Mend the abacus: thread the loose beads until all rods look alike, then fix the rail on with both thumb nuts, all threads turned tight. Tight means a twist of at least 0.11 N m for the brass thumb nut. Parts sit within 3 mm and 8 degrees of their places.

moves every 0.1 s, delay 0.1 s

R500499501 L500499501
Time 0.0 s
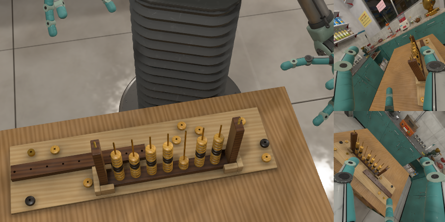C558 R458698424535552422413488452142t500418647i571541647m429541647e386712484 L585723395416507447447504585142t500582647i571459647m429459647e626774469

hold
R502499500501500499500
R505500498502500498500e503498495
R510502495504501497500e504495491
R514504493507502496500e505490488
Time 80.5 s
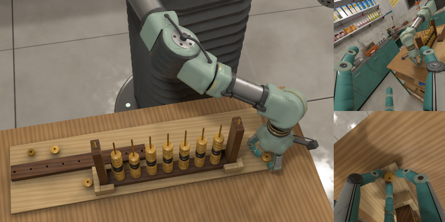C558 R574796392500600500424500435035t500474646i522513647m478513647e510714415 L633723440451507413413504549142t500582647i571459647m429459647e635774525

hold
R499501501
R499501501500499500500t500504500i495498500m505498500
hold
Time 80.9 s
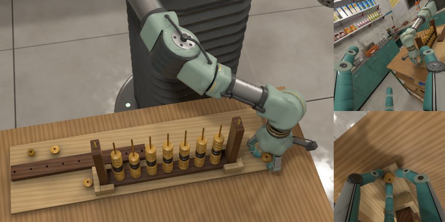C558 R574797392500600500424500435035t500474646i522512647m478512647e510715415 L633723440451507413413504549142t500582647i571459647m429459647e635774525

Rt500504500i495497500m505498500
Rt500504500i496497500m505497500
Rt500501500i499499500m501499500
Rt500503499i495497498m506497498
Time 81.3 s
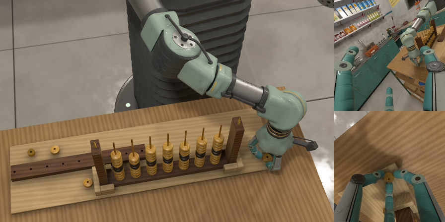C558 R574797392500600500424500435024t500480646i517510647m483510647e511715415 L633723440451507413413504549142t500582647i571459647m429459647e635774525

Rt500505498i492496497m508496497
Ri493496497m507496497
hold
hold
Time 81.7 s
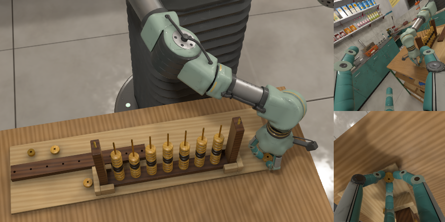C558 R574797392500600500424500435020t500481646i515509646m485509646e511716415 L633723440451507413413504549142t500582647i571459647m429459647e635774525

R498494502
R498486502
R498470501
R497456501e493475496
R494443502e490466495
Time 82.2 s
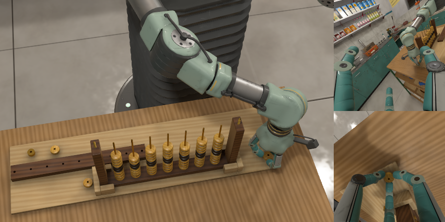C558 R574794392500600500424500435020t500481646i515509646m485509646e510713415 L634723440451507413413503549142t500582647i571459647m429459647e635774525

R491437503e489462495
R488433503e486458496
R485433503
R480434503
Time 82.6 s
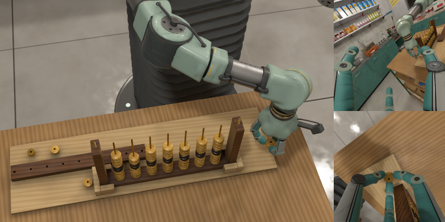C558 R572775392500600500424500435020t500481646i515509646m485509646e505700413 L633723440451507413413504549142t500582647i571459647m429459647e635774525

R475436504t500505498i495496497m505496497
R468439504
R462443504
R454450503
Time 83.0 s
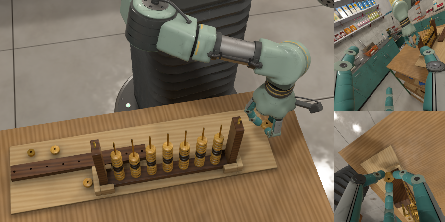C558 R565753393500600499424500435020t500481646i515509646m485509646e496685412 L633723440451507413413504549142t500582647i571459647m429459647e635774525

R447458501
R440469499
R436479496
R434490491
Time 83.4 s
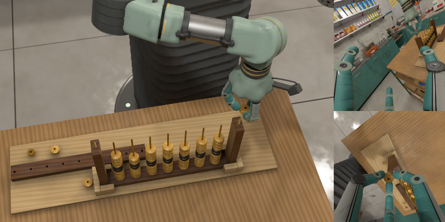C558 R548739394501600499424500435020t500481646i515509646m485509646e479675412 L633723440451507413413504549142t500582647i571459647m429459647e635774525

R436499487i496496498m504496498
R444505484
R454508483
R468507485
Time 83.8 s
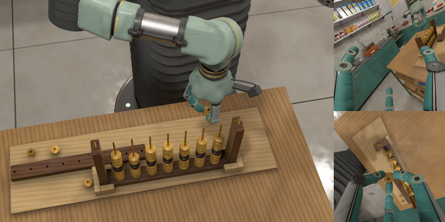C558 R527737390501600500424500435020t500481646i515509646m484508646e460674413 L633723440451507413413504549142t500582647i571459647m429459647e635774525

R479505489500501500500
R488503494
R493501497
R496500498
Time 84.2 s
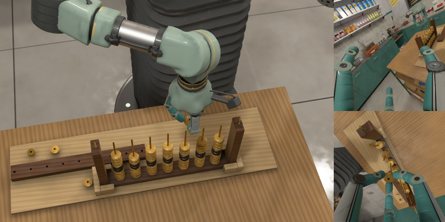C558 R519740386501600500424500435020t500481646i515509646m484508646e453675413 L633723440451507413413504549142t500582647i571459647m429459647e635774525

R497500499
hold
hold
hold
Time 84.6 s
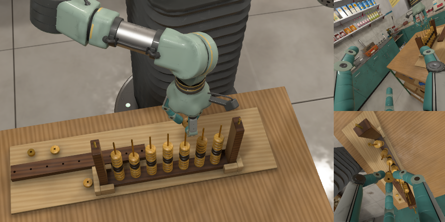C558 R518740385500600500424500435020t500481646i515509646m484508646e453676413 L633723440451507413413504549142t500582647i571459647m429459647e635774525

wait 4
R498505501
R497511500
R497515500
R497516500
